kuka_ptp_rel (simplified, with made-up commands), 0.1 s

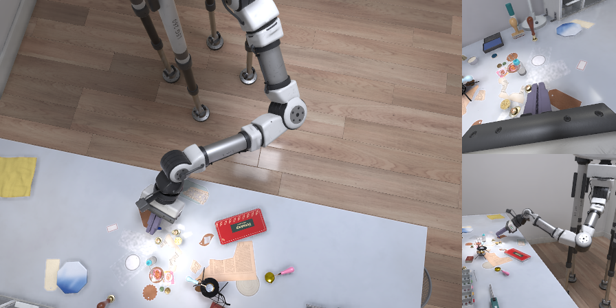R joints 3 50 81 110 159 63 -38, 530 -567 37, 31 -77 -56, -93 -37 0, 1. Torso joints 452. Camera 635 -348 893, -15 11 -98, 63 77 -1

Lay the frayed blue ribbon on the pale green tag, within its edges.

PTP_REL {A1 -3.45, A2 -0.81, A3 1.29, A4 3.57, A5 -0.18, A6 1.59, A7 0.62}
GRIP(4.1)
